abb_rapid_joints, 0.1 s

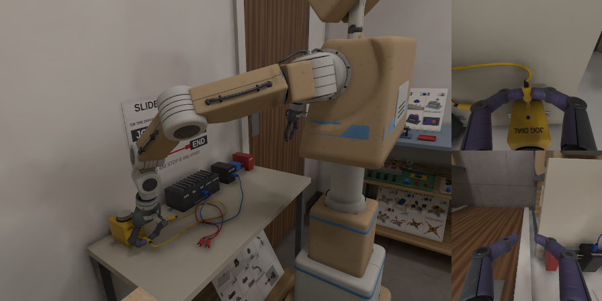R joints 99 50 -112 123 -71 -14 71, 360 -309 162, 20 0 -98, 0 100 0, 26, tips 0 -21 146, 0 21 146. L joints 80 53 -121 68 -38 4 20, 443 493 27, 22 0 -97, 1 100 0, 8, tips 0 13 130, 0 -11 130. Torso joints 623. Base. Camera -211 879 550, 60 -73 -32, -78 -62 -6
T_ROB_R: MoveAbsJ [99.2,50.4,-111.7,123.5,-70.9,-14.5,70.9], vmax, fine, tool0;
T_ROB_R: g_MoveTo 25.7;
T_ROB_R: Set_thumb [0.0,-21.4,145.6];
T_ROB_R: Set_index [0.0,20.9,146.3];
T_ROB_L: MoveAbsJ [79.8,52.9,-121.2,67.8,-38.3,3.5,20.4], vmax, fine, tool0;
T_ROB_L: g_MoveTo 8.0;
T_ROB_L: Set_thumb [0.0,13.1,129.8];
T_ROB_L: Set_index [0.0,-11.5,129.9];
Set_torso [623.0];
Set_base [0.0,0.0,0.0];

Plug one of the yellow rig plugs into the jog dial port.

T_ROB_R: Set_thumb [0.0,-21.5,145.6];
T_ROB_R: Set_index [0.0,20.7,146.3];
T_ROB_L: MoveAbsJ [80.1,52.4,-121.2,67.3,-38.4,3.6,20.0], vmax, fine, tool0;
T_ROB_L: g_MoveTo 0.0;
T_ROB_L: Set_thumb [0.0,6.3,125.7];
T_ROB_L: Set_index [0.0,-2.4,124.8];
Set_base [0.0,0.2,0.0];
